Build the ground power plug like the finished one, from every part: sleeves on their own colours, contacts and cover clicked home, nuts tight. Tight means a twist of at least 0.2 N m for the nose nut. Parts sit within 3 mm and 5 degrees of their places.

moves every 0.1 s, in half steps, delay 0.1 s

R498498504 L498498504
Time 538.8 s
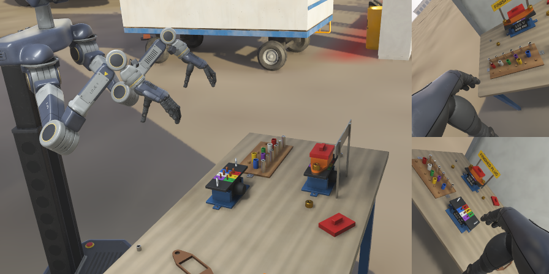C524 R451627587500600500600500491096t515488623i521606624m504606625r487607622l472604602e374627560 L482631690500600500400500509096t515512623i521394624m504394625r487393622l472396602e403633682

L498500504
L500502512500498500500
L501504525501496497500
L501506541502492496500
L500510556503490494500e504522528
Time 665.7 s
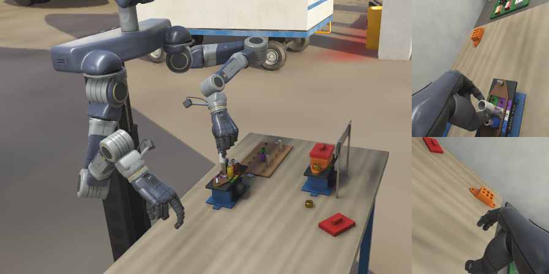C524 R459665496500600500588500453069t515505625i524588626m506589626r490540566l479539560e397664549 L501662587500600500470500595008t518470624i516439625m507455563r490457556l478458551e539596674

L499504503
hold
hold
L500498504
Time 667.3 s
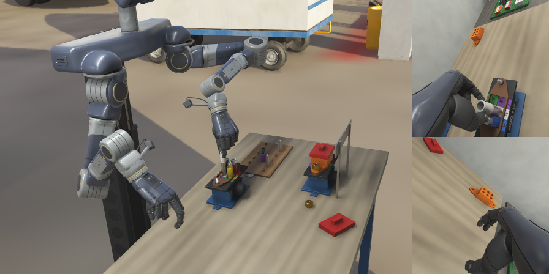C524 R459665496500600500588500453069t515505625i524588626m506589626r490540566l479539560e397664549 L501663587500600500470500595008t515470624i516440625m507455563r490457556l478458551e539596675

L498494501
L498494501
L496496502
L496500502
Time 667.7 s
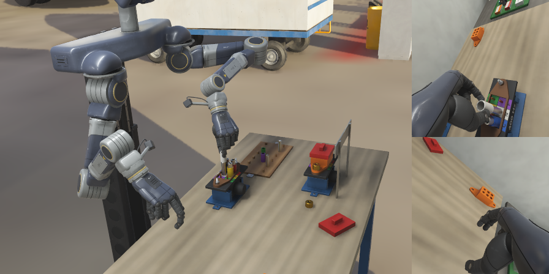C524 R459665496500600500588500453069t515505625i524588626m506589626r490540566l479539560e397664549 L501662587500600500470500595008t515470624i516439625m507455563r490457556l478458551e539596675

L498502501
L498506501t502489498
L498508501
hold
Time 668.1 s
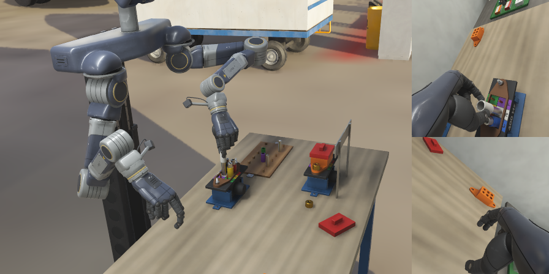C524 R459665496500600500588500453069t515505625i524588626m506589626r490540566l479539560e397664549 L501663587500600500470500595008t515470624i516439625m507455563r490457556l478458551e539596675

L499500503
hold
hold
L498516501e502506499
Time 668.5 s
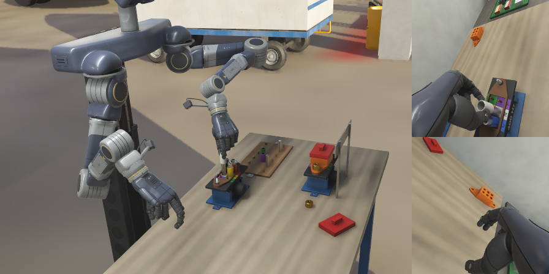C524 R459665496500600500588500453069t515505625i524588626m506589626r490540566l479539560e397664549 L501663587500600500470500595007t516470624i516439625m507455563r490457556l478458551e539597675

L498534501e501520497
L498540501e499530498
L501536502e498526501
L501526502
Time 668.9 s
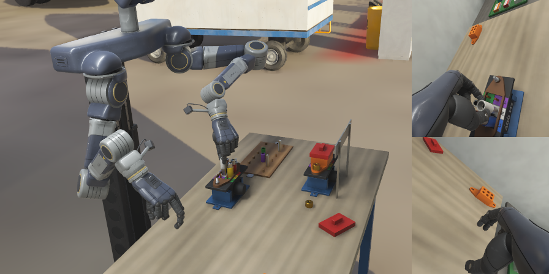C524 R459665496500600500588500453069t515505625i524588626m506589626r490540566l479539560e397664549 L501669587500600500470500595007t516470624i516439625m507455563r490457556l478458551e539601674

L499514503
L498510501
L498510501
L499506503
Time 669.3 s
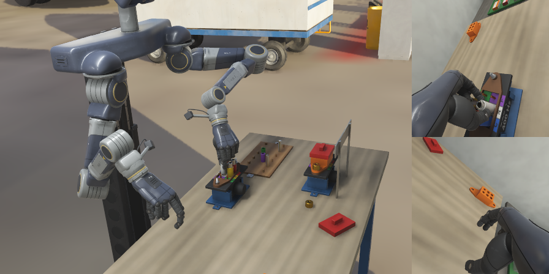C524 R459665496500600500588500453069t515505625i524588626m506589626r490540566l479539560e397664549 L501674587500600500470500595007t516470624i516439625m507455563r490457556l478458551e539604674

hold
hold
L498502501t500492497i501507498
Lt500497499i500502499
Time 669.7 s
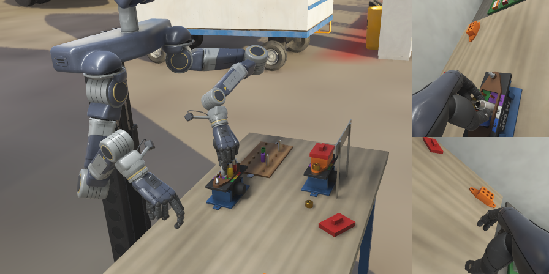C524 R459665496500600500588500453069t515505625i524588626m506589626r490540566l479539560e397664549 L501675587500600500470500595007t517470624i516439625m507455563r490457556l478458551e539605674

L501502502t500501500i500499500
L499502503t500502500i500498500
L498500501t500503500i500497500
L498494501t500503500
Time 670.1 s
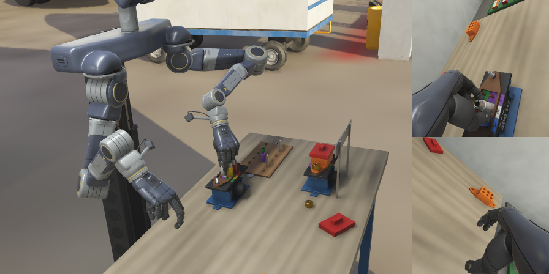C524 R459665496500600500588500453069t515505625i524588626m506589626r490540566l479539560e397664549 L501675587500600500470500595010t517472624i516437625m507455563r490457556l478458551e539606674

L499472503t500502500i500498500m500500502r500501501l500501501
L500452504i500498500m500501506r500501502
L510440515500494500500t499500500i500498500r500502506l500501504e501452518
L522442529500486500500m499499505r500501504l501501504e498448538
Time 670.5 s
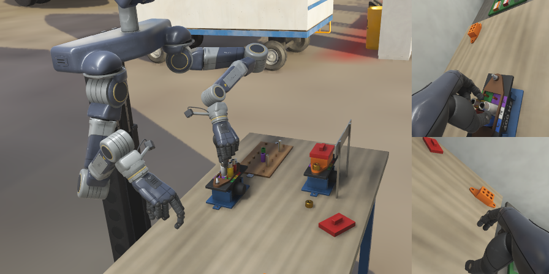C524 R459665496500600500588500453069t515505625i524588626m506589626r490540566l479539560e397664549 L502670587501600500470500595014t516474624i516434625m507456565r490458557l478459551e539602675

L542470548500478500500m499499504r500503504l501501506e488472561
L558504562500470500500i499499500r500502503e481494579
L564518568500466500500m500500502r500501503l500501504e471508582
L564520568500466500500m500500502l500500502e468506583
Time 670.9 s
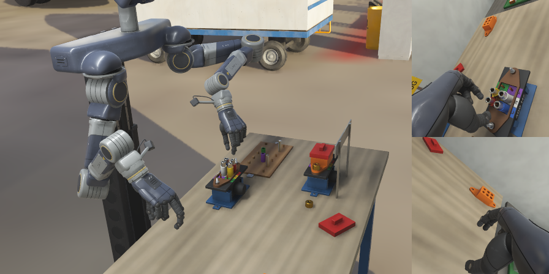C524 R459665496500600500588500453069t515505625i524588626m506589626r490540566l479539560e397664549 L509663594501600500458500591015t516474624i516433625m506456571r490461562l479461557e537595687

L564520568500466500500r500499502e463506579
L563520566500466500500e462504568
L561520567500468500500m500500501e459502563
L563520566500468500500r500500501e459506554
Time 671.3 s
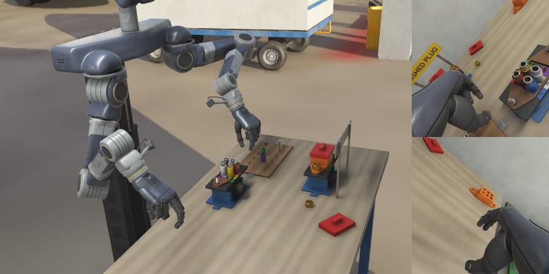C524 R459665496500600500588500453069t515505625i524588626m506589626r490540566l479539560e397664549 L525668611500600499433500574015t516474624i515432625m506456573r490460565l478461560e528597705

L564520568502466499500m500501501e461506551
L562522564502466499500e466510539
L553536555500472500500m500500501e471522527
L539548543499480498500e477530521
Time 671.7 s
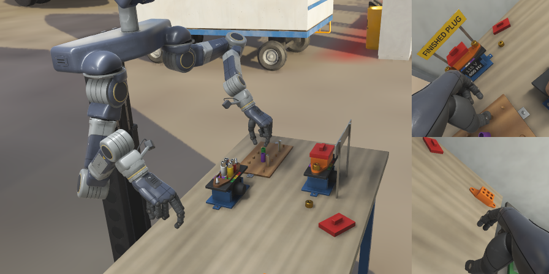C524 R459665496500600500588500453069t515505625i524588626m506589626r490540566l479539560e397664549 L539673625500600500417500555015t516474624i515432625m506457574r490460566l478461560e520598716

L521546525499488498500
L507536508
L500520500
L497506499502500499500
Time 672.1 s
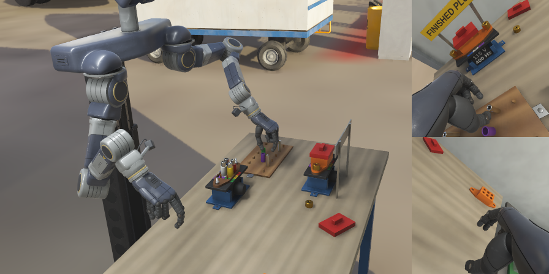C524 R460665496500600500588500453069t515505625i524588626m506589626r490540566l479539560e397664549 L545683631500600499411501546015t516474624i515432625m506457574r490460566l478461560e516605719

hold
hold
L498510501
L498522501
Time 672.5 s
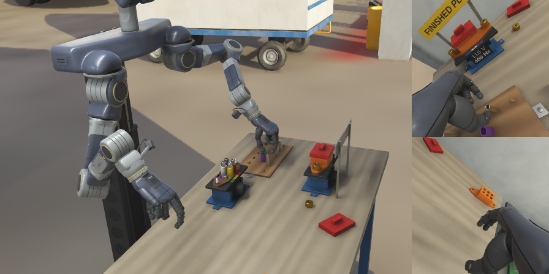C524 R459665496500600500588500453069t515505625i524588626m506589626r490540566l479539560e397664549 L545683631501600500411501546015t516474624i515432625m506457574r490460566l478461560e516606718

L498528501
L498526501
L498514501
L498504501
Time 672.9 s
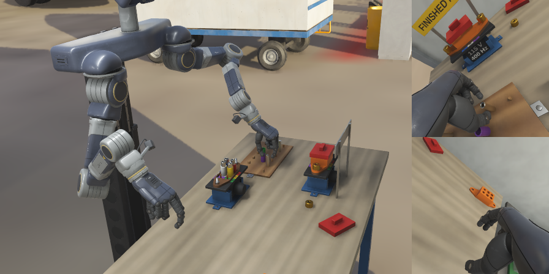C524 R459665496500600500588500453069t515505625i524588626m506589626r490540566l479539560e397664549 L545688631501600500411501546015t516474624i515432625m506456574r490460566l478461560e515611718

hold
hold
Lt499497500i500503500
Lt499496500i500504500
Lt500496500
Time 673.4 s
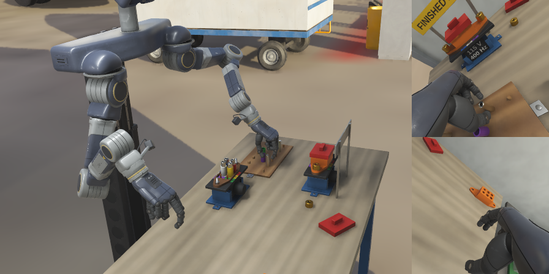C524 R459665496500600500588500453069t515505625i524588626m506589626r490540566l479539560e397664549 L545690631501600500411501546013t515473624i515433625m506456574r490460566l478461560e515611718

Lt500496500i500504500
Lt500497500i500504500
Lt500497500i500504500
Lt500496500i500504500
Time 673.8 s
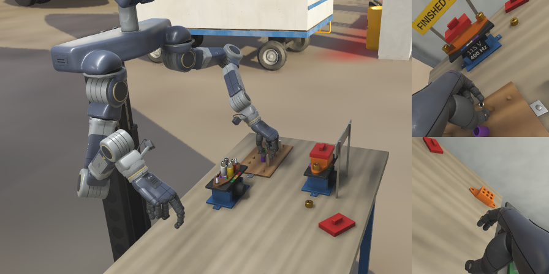C524 R459665496500600500588500453069t515505625i524588626m506589626r490540566l479539560e397664549 L545690631501600500411501546006t515468624i515438625m506456574r490460566l478461560e515611718

Li501504500
Lt500496500i501504500
Lt500499500i500501500
Lt500495498i500505498m500500498r500499499l501500499
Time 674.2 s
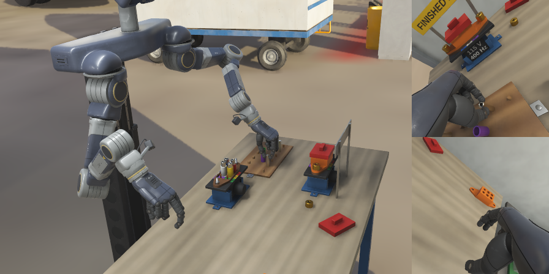C524 R459665496500600500588500453069t515505625i524588626m506589626r490540566l479539560e397664549 L545690631501600500411501546002t515465625i516441626m506456574r490460566l478461560e515611718

Lt501491497i501509497m500500497r500500497l501500497
L498496501t501490497m500500497
L498472501i501509497m500500497r500500497l501500497
L496446497t501492498i501507498m500500497r500500497e512456500
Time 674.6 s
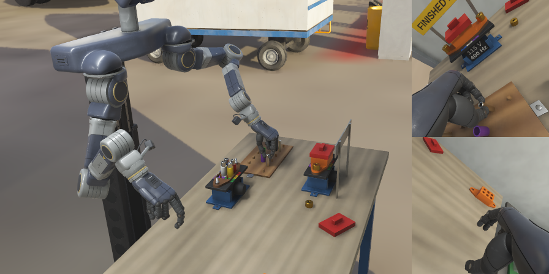C524 R459665496500600500588500453069t515505625i524588626m506589626r490540566l479539560e397664549 L545690631501600500411501546000t515464624i516442625m506456572r490460563l479461557e515611718

L484432484t500496499i500504499m500500497r500500497l500500498e520452491
L470428466m500500497l500500498e529464478
L454438445t501495498i501505498m500500497r500499498l500499498e542490456
L444452430t501494498i501507498m500500497e554512432
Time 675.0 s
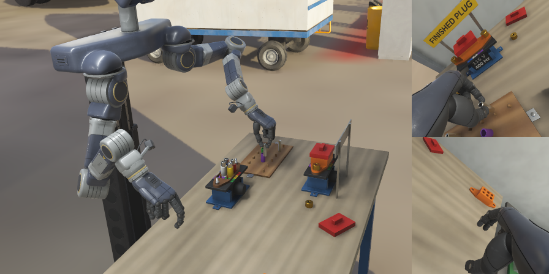C524 R459665496500600500588500453069t515505625i524588626m506589626r490540566l479539560e397664549 L541674626501600500411501546001t515464624i516441625m506456568r490460560l479460554e519602716

L440460423t501492498i501508498m500500497r500499498l500499499e561518415
L440460423t501491497i501509497l500499498e559514400
L438460424t501490497i502510497m500499498r499499498e553514389
L438460424i502510496e544510376
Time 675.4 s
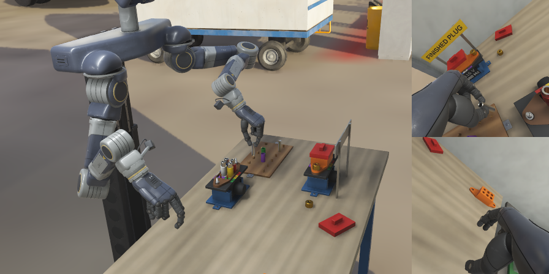C524 R460665496500600500588500453069t515505625i524588626m506589626r490540566l479539560e397664549 L530666611501600500411501547000t515464624i516442625m507456565r491459558l479459553e531605698

L438460424t501489497r500499499e535502372
L441460425m500500499r500499499e521500370
L439460426e510496372
L440466428t501491497i501508497r500499499l500499499e496496375
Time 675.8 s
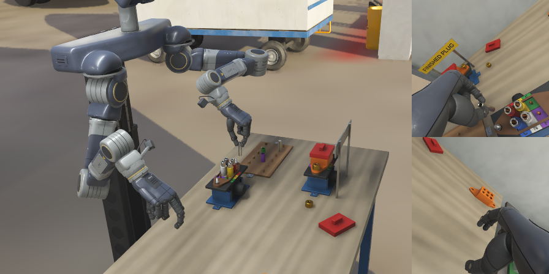C524 R459665496500600500588500453069t515505625i524588626m506589626r490540566l479539560e397664549 L515656592501600500411501546000t515464624i516443625m507455563r490458557l479459552e539606670

L447492436t501492498i501507498e487506396
L458524448t501496499i500504499m500500501r500499500l500500501e483514423
L476546472m500501502r500500502e488522461
L492552493m500501503l501501502e493524492
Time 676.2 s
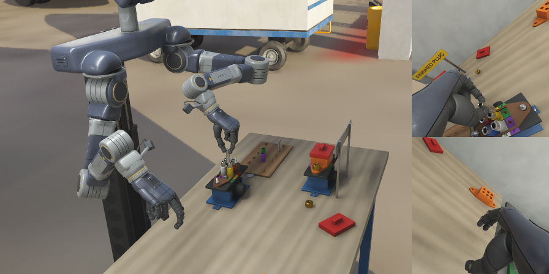C524 R459665496500600500588500453069t515505625i524588626m506589626r490540566l479539560e397664549 L505657579501600500411501546001t515464624i516442625m507455563r490457556l478458551e537607647

L498542501r500501502e497520504
L499526503e501512506
L499512503m500500501l500501501
L499504503
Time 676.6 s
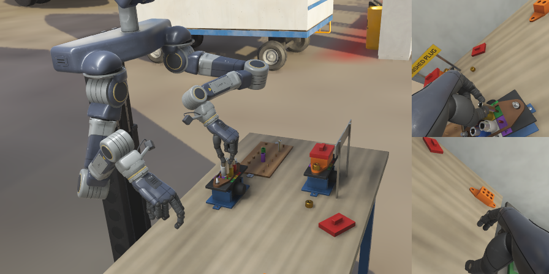C524 R459665496500600500589500453069t515505625i524588626m506589626r490540566l479539560e397664549 L504666578501600500411501546000t516464624i516441625m507456566r490458559l479459553e536611645

hold
hold
hold
hold
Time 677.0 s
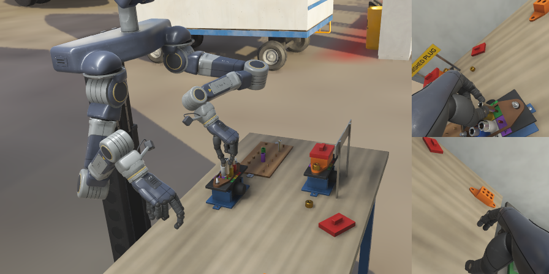C524 R459665496500600500588500453069t515505625i524588626m506589626r490540566l479539560e397664549 L504666578501600500411501546000t516464624i516442625m507456566r490458559l478460554e536612646

hold
L500498504
hold
hold
hold
